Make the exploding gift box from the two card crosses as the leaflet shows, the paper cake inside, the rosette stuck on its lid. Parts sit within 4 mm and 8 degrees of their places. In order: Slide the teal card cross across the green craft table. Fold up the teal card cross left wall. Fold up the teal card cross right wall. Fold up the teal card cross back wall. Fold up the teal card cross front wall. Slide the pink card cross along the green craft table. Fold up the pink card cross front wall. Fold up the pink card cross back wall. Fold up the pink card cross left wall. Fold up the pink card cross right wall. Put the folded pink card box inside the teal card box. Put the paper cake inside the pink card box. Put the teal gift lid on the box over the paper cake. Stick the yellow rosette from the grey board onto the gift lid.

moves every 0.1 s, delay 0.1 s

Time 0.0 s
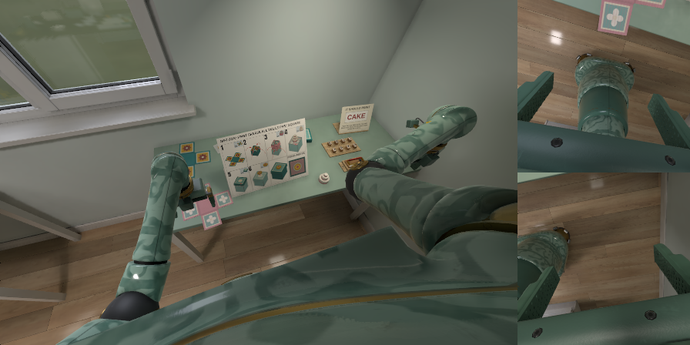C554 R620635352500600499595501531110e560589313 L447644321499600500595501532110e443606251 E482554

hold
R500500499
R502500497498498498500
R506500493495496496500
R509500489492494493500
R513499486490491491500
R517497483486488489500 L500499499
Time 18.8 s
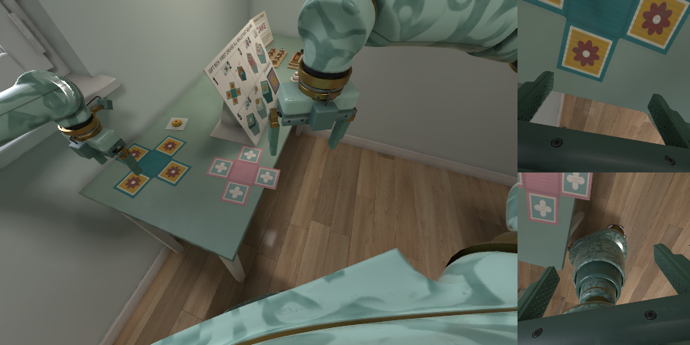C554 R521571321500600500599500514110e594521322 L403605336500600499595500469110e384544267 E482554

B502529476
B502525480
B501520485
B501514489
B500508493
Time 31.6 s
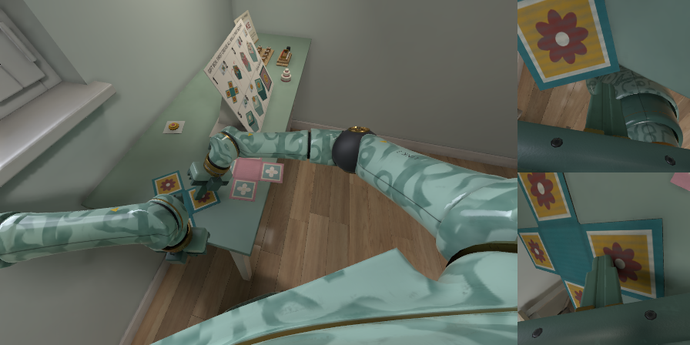C554 R451632326447581475573558536000e549573322 L455634287500600500600500497000e389563266 E482554

L497500504
L499498503
L499494502
L499489501501500500500
L499483503504500502500
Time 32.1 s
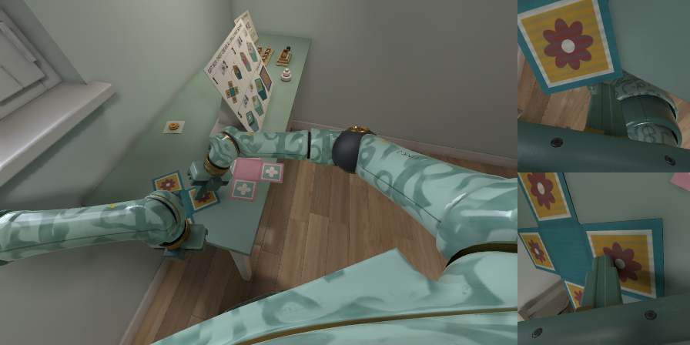C554 R451632326447581475573559536000e549573322 L455631288500600500600500498000e388561266 E482554

L498479505507500504500
L496477508510500505500
L493476512512500506500
L491477517511500505500
L489480522508500504500
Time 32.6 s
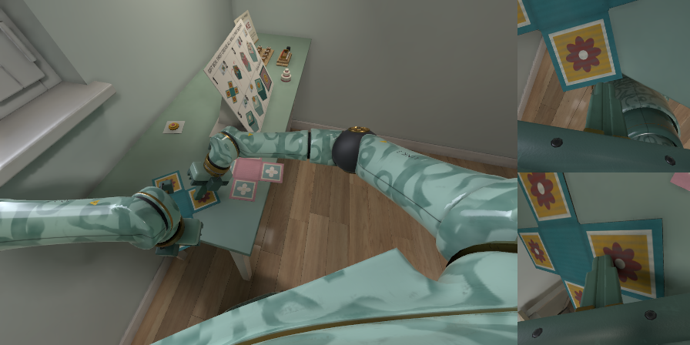C554 R451632326447581475573559536000e549573322 L452619293492598518600509499000e388553269 E482554

L481486527500500501500
L474492531493500497500
L471499532489500494500e488499487
L473506530488500494500
L477515525490500495500
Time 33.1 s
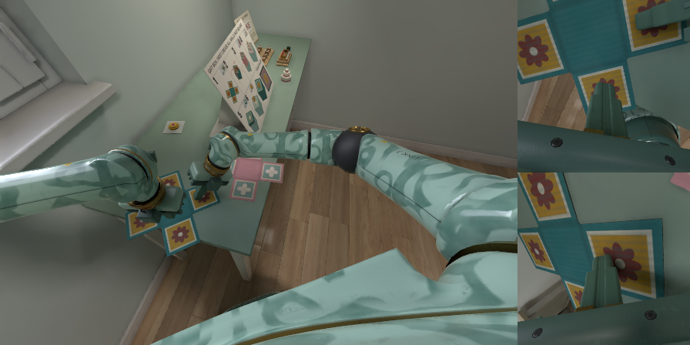C554 R452632326447581475573558536000e549573322 L440616308497600506600504498000e383550265 E482554

L481521520493500496500
L486526512
L491526507
L497520503
L500512500
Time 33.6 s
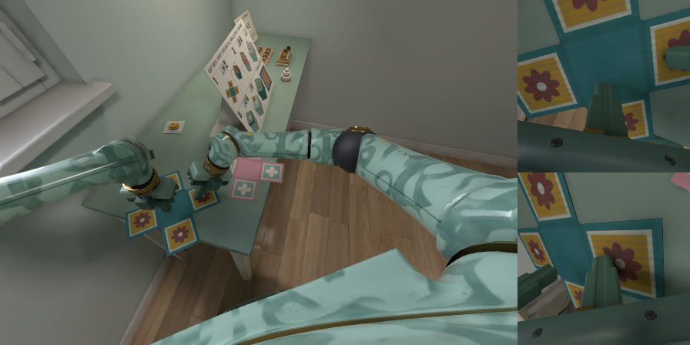C554 R452632326447581475573558536000e549573322 L433628314500600500600500498000e385556264 E482554

L500508499
L500507500
hold
hold
hold
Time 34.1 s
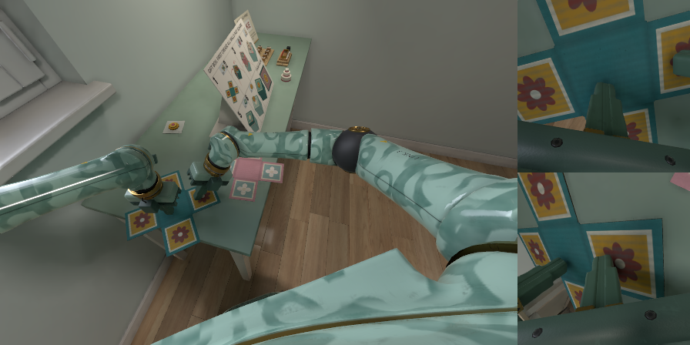C554 R452632326447581475573558536000e549573322 L433631314500600500600500498000e385558264 E482554

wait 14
L502481504
L505463506
L510456499
L515461488
L518466478
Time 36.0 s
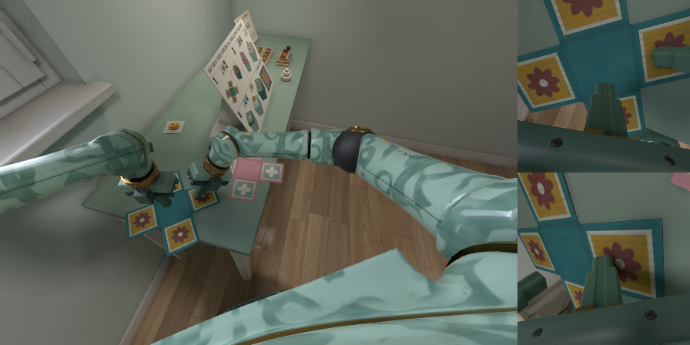C554 R451632326447581475573559536000e549573322 L436617314500600501600500498000e384549266 E482554

L521473472
L522490468
L521508466
L521517466
L521518467499501500500
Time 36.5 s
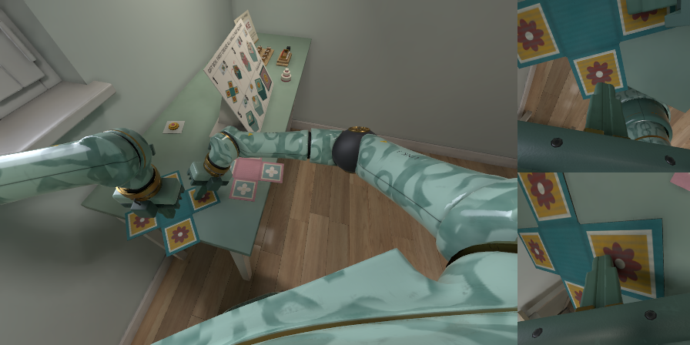C554 R452632326447581475573559536000e549573322 L447611299500600501600500498000e384546267 E482554

L521518467
L519517468
L512510480
L505503493
hold
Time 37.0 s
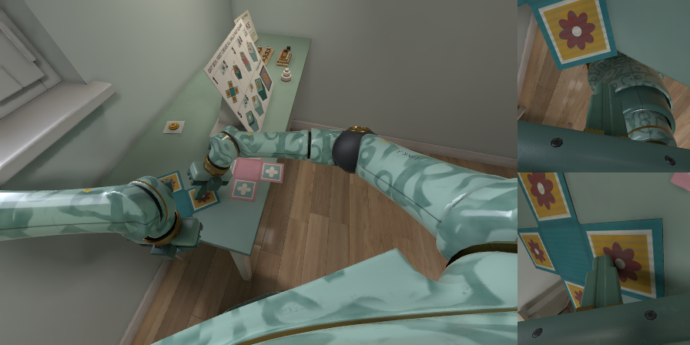C554 R452632326447581475573558536000e549573322 L456618285500600500600500497000e387551269 E482554

hold
hold
hold
L499515500e501515495
L500529501
L500531500
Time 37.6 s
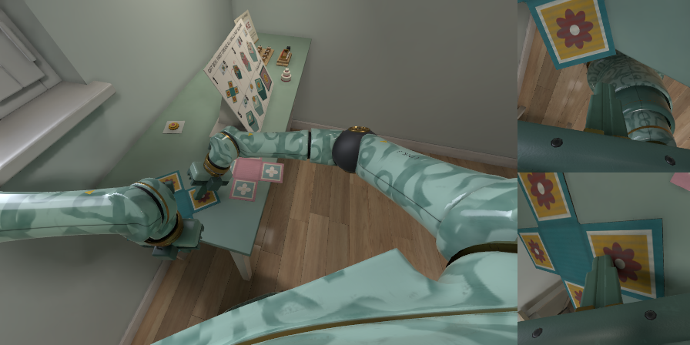C554 R451632326447581475573559536000e549573322 L456623285500600500600500497000e388556268 E482554

L500523500
L499515501
L499509501
L499506501
L500505502
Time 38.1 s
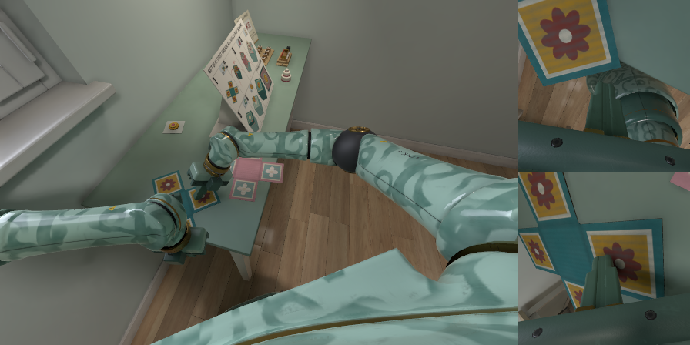C554 R452632326447581475573558536000e549573322 L456632286500600500600500497000e389562266 E482554

hold
hold
L499500500
hold
hold
